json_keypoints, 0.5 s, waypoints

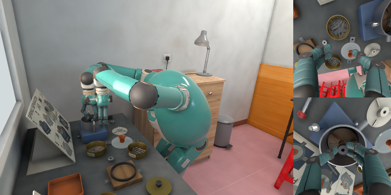R 500 -21 887, 0 1 -100, -82 57 1, 18, tips 0 -18 145, 12 17 146, -12 17 146. L 437 158 943, -1 0 -100, -19 -98 0, 50, tips 0 34 145, 12 -33 146, -12 -33 147. Base. Camera 500 985 1348, -30 -90 -33, -95 31 2
{"right": {"points": [500.8, -21.2, 1006.5, 515.9, -31.4, 886.4, 484.7, -9.7, 886.6], "thumb": [0.0, -17.9, 145.0], "index": [11.5, 17.3, 146.2], "middle": [-11.5, 17.1, 146.0]}, "left": {"points": [438.1, 157.8, 1062.7, 430.7, 123.6, 942.7, 443.9, 192.4, 942.7], "thumb": [0.0, 33.9, 145.5], "index": [11.5, -33.3, 146.5], "middle": [-11.5, -33.1, 146.7]}, "base": [0.0, 0.0, 0.000]}

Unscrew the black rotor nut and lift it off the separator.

{"right": {"points": [499.8, -18.9, 1007.5, 509.6, -13.5, 887.5, 489.7, -24.7, 887.6], "thumb": [0.0, -5.6, 140.1], "index": [11.5, 8.3, 143.1], "middle": [-11.5, 9.1, 144.0]}, "left": {"points": [437.8, 157.8, 1064.0, 430.7, 123.6, 943.9, 443.7, 192.3, 944.0], "thumb": [0.0, 34.1, 145.0], "index": [11.5, -33.9, 146.1], "middle": [-11.5, -33.2, 147.0]}, "base": [-0.7, -0.1, 0.000]}
